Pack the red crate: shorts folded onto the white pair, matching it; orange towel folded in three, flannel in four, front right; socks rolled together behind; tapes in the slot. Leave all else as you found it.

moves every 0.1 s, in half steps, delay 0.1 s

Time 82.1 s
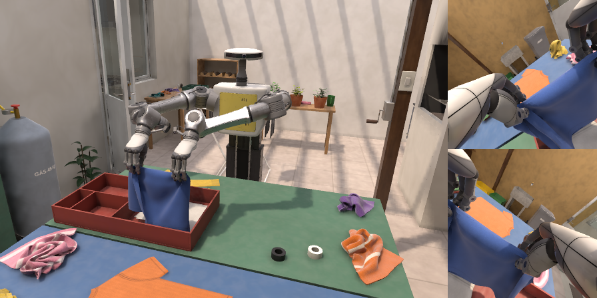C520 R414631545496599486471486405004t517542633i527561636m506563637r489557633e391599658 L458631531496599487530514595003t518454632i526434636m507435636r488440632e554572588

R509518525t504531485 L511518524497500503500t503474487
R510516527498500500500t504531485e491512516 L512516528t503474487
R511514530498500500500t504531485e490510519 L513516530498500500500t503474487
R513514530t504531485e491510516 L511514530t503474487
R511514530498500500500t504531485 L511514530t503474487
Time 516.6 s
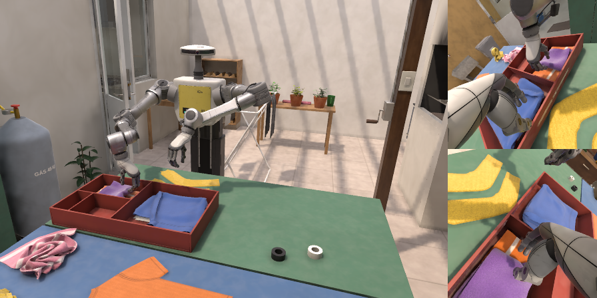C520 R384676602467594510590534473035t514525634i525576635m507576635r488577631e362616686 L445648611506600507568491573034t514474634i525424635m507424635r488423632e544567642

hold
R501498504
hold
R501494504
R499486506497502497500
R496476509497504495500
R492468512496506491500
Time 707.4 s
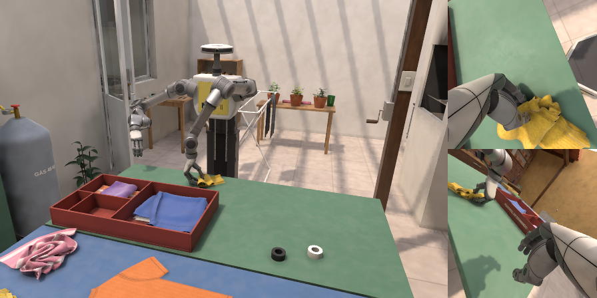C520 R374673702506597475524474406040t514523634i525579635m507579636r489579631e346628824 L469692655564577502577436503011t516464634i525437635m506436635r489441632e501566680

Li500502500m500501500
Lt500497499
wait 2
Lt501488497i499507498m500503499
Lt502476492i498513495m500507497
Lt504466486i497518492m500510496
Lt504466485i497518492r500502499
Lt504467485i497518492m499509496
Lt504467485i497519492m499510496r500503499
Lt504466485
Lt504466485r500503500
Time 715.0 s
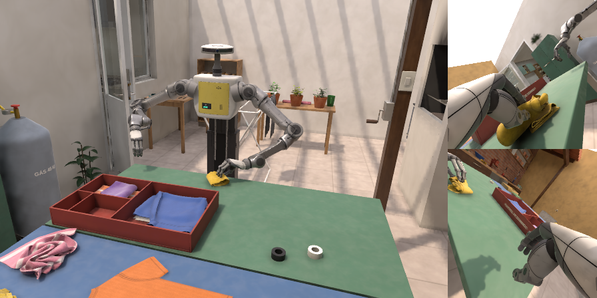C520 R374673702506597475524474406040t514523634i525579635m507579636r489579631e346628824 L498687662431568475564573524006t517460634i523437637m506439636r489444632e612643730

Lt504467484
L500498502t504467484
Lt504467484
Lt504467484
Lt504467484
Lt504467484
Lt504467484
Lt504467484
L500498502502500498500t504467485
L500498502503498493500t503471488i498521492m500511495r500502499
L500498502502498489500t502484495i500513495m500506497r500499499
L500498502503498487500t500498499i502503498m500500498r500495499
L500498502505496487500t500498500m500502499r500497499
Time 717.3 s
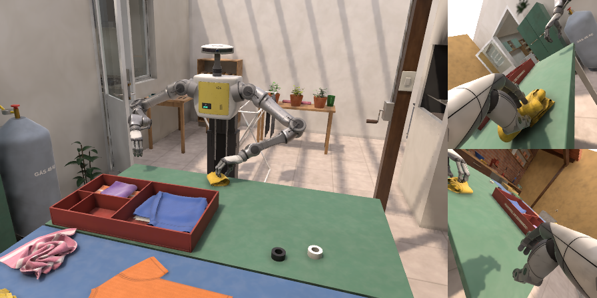C520 R374673702506597475524474406040t514523634i525579635m507579635r489579631e346628824 L499688662462591484584541535025t515470634i525429635m507428635r489429631e614631719

L505496503505500485500t499505500i500495500m500495500r500494500
L505496503507500484500t500499500i500500499m499500500r500500501
L505494503507500484500t500502500i500498500m500498500r500498500
L505494503507500484500t500501500
L505494503507500486500t499505500i500495500m500495500r500495500
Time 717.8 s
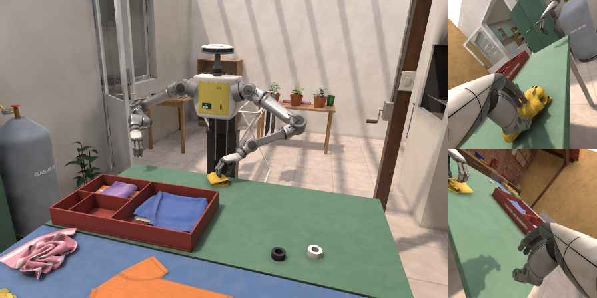C520 R374673702506597475524474406040t514523634i525579635m507579635r489579631e346628824 L501688663475596490589527537032t515473634i525425635m506425635r489424631e613624712

L507494503505500487500t500501500i500499500m500499500r500499500e492466471
L505496505504502489500t500503500i500497500m500497500r500498500
L505496503503502493500t499505500i500495500m500495500r500495500
L503496503501500496500t499509500i500492500m500491500r500491500
Lt499508500i500493500r500492500
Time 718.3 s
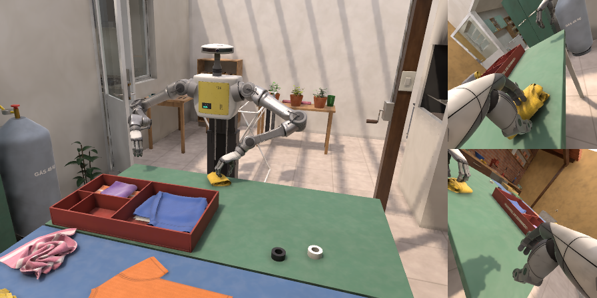C520 R374673702506597475524474406040t514523634i525579635m507579636r489579631e346628824 L502687664484598493591518537047t513480634i525418635m506417635r489417631e612618708

L500498502m500496500
hold
hold
L500494502502500500500r500501500
L498488500503500497500i500499500m500499500r500499500
L494484501503498493500t499504500i500495500m500495500r500496500
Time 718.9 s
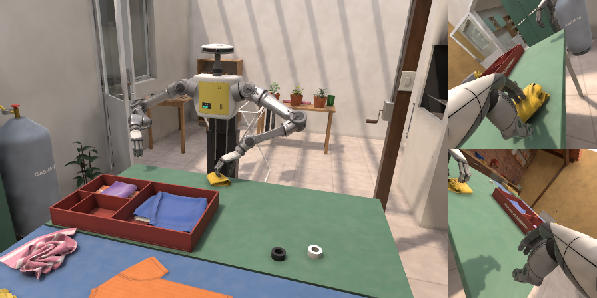C520 R374673702506597475524474406040t514523634i525579635m507579636r489579631e346628824 L502686664484599494591517537055t513485634i525414635m506414635r489413631e612617706

L490480500503498493500t500501500i500499500m500499500r500499500
L486484501504496491500t499504500i500496500m500497500r500497500
L482488502506496489500t500502500i500499500m500499500
L476494501504496489500t499505500i500495500m500495500r500495500
L471496498504494489500t500501500i500499500m500498500r500499500
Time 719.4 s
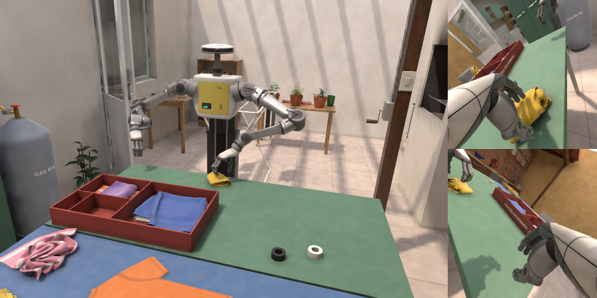C520 R374673702506597475524474406040t514523634i525579635m507579636r489579631e346628824 L499683663493600497591508540063t512489634i525409635m506410635r489409631e607616701

L469496498504494491500t499504500i500496500m500496500r500496500
L473496500505496493500t500502500i500498500m500498500r500498500
L484498499503498493500t499505500i500495500m500495500r500495500
L494504501t499507500i500493500m500493500r500493500
L498510500502500498500t498510500i500490500m500490500r500490500
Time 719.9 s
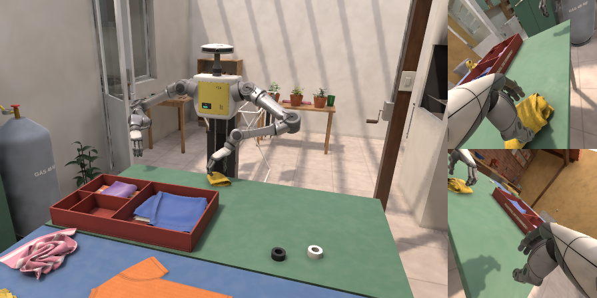C520 R374673702506597475524474406040t514523634i525579635m507579636r489579631e346628824 L492683663500600501590499544075t511494634i525404636m506403635r489403631e599618695

L500518502502500498500t498510500i500490500m500489500r500490500
L500524500t498510499i500490500m500489500r500489500
L500528500500500498500t499507499
L498528502i500496500
L500526502
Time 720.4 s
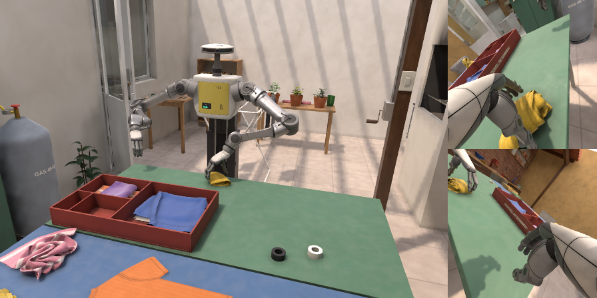C520 R374673702506597475524474406040t514523634i525579635m507579636r489579631e346628824 L492689663503600502590497544104t509510633i525389635m507388636r489388632e597622696

L500522502500500500500
L502516502
hold
hold
hold
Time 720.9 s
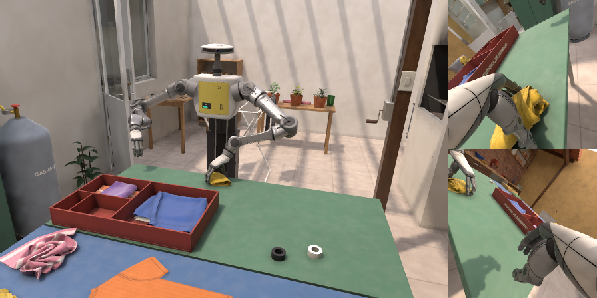C520 R374673702506597475524474406040t514523634i525579635m507579636r489579631e346628824 L492694663503600502590497544104t509510633i525389635m507388636r489387632e597624696

Lt500497501i500501500r500501500
Lt500493502i500503501m500502500
Lt500498501i500501500m500503500r500502500
Lt500497501i500499500m500502500r500505500
Lt500490502i500503501m500503500r500506500
Lt500501500i500497499m500501500r500501500
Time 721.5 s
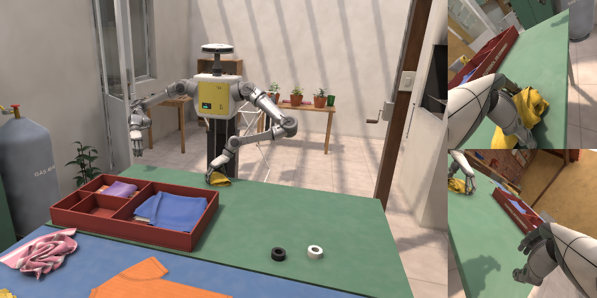C520 R374673702506597475524474406040t514523634i525579635m507579636r489579631e346628824 L492693663503600502590497544097t509505635i525393636m506390635r489392631e597624696

Lt499500500m500501500r500501500
Lt499495500i500501500m500502500r500501500
Lt500486502i500505501m500504500r500502500
Lt499489501
Lt499483500i500506501m500506500r500502500
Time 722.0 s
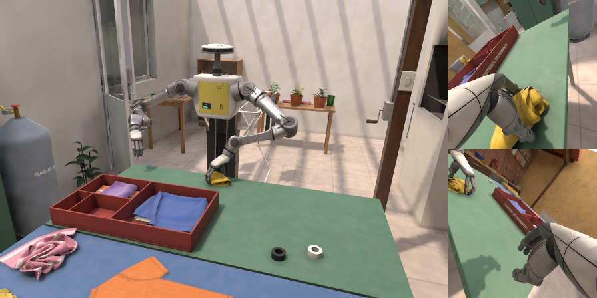C520 R374673702506597475524474406040t514523634i525579635m507579636r489579631e346628824 L492693663503600502590497544078t511493637i524401638m506395635r489394631e597624696

Lt499480499i499507500m500507500
Lt499478498i499509500m500508500r500503500
L500500502t499483497i500507499m500507500r500504500
Lt501478491i500517494m500520498r500506500
Lt499492495i501511494m500516498r500508500
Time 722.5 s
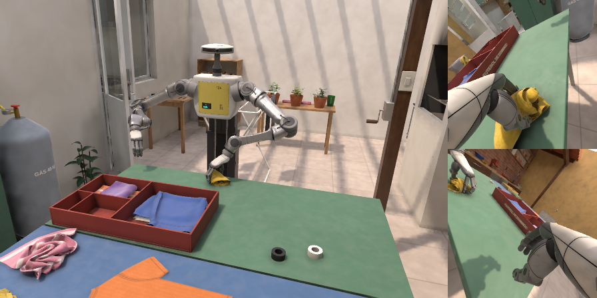C520 R374673702506597475524474406040t514523634i525579635m507579636r489579631e346628824 L492694663503600502590497544033t516464633i524419638m506410635r489399631e597624696

Lt498502498i501501497m500510499r500508500
Lt496513502i501494500m500498501r500505500
Lt496521503i500488501m500491501r500501500
Lt496525502i500485500m500488501r500498500
Lt497519501i500488500m500490500
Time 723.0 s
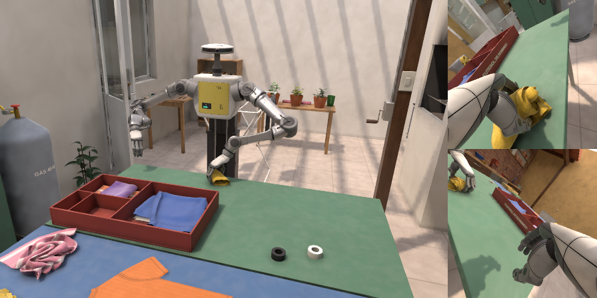C520 R374673702506597475524474406040t514523634i525579635m507579636r489579631e346628824 L492694663503600502590497544055t513482634i524412635m506410635r489406631e597624696

Lm500495500
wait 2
Lt500497500i500502500m500502500r500502500
L502498502500500498500t500496500m500501500r500505500
Lt501489500i500506500m500503500r500506500
Lt501483499i500509500m500505500r500505500
